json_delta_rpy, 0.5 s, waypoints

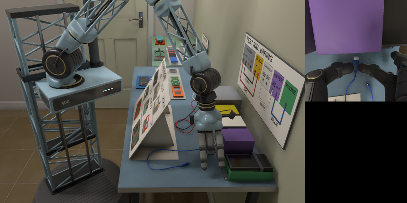R 685 303 38, 18 2 -98, 75 -64 13, 9, tips 0 -17 158, 30 95 176, 0 15 161, -30 95 176. Base. Camera 1170 -339 683, -70 53 -49, 60 80 1

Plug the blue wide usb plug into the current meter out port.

{"arm": {"position": {"x": -8.5, "y": -8.3, "z": -27.0}, "rotation": {"roll": -1.7, "pitch": 0.0, "yaw": 4.2}, "grip": 0.00, "thumb": {"thumb_x": 0.0, "thumb_y": 0.5, "thumb_z": -0.5}, "index": {"index_x": 0.0, "index_y": 0.2, "index_z": -0.1}, "middle": {"middle_x": 0.0, "middle_y": -1.5, "middle_z": -1.0}, "ring": {"ring_x": 0.0, "ring_y": 0.9, "ring_z": -0.4}}}
